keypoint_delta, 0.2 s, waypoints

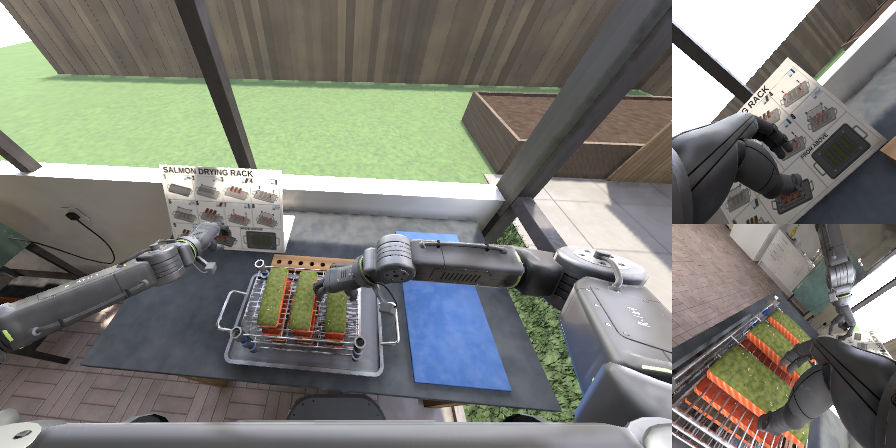R 1 519 223, -5 100 4, -100 -5 7, 62, tips 12 2 105, 20 77 105, 5 77 106, -8 34 53, -18 33 48. L -331 527 397, 1 92 39, -14 39 -91, 27, tips 12 -20 104, 20 -59 105, 6 -59 106, -8 -33 55, -18 -32 50. Base. Head 0 49. Camera 702, 0 75 66, 100 0 0

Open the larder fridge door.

R499485499505501501496501500t500499500i500501500m500501500r500500501l500500502 L500500500500499504499502496t500500500r500500499l500500499 B500500500
